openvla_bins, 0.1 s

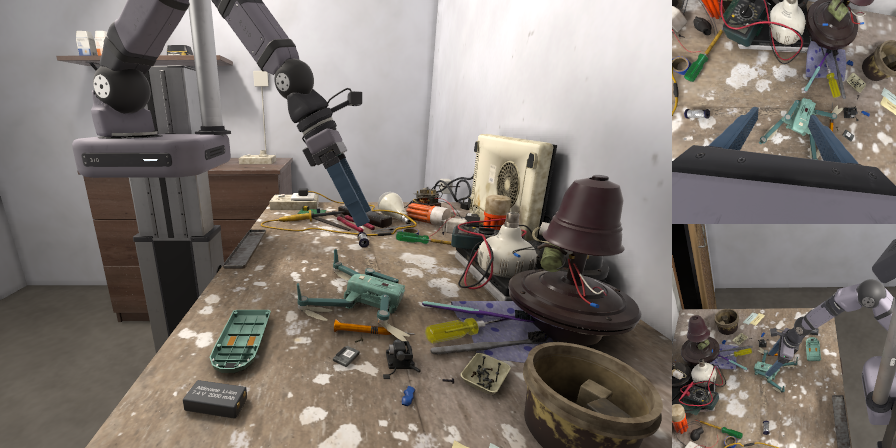R 51 -22 678, 46 87 16, -12 24 -96, 94. Camera 1095, 0 -95 -30

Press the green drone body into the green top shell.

131 144 121 133 136 134 187
